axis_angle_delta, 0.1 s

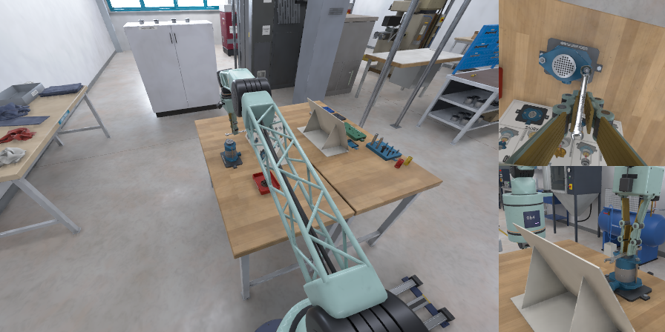R 1132 -100 188, 1 -10 -100, 100 9 0, 12. Camera 59 182 858, 70 -25 -67, -34 -94 0

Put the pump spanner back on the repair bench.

position: -2.5 1.8 1.1; rotation: 0.21 0.03 -0.98 8.0; gripper: 0.0
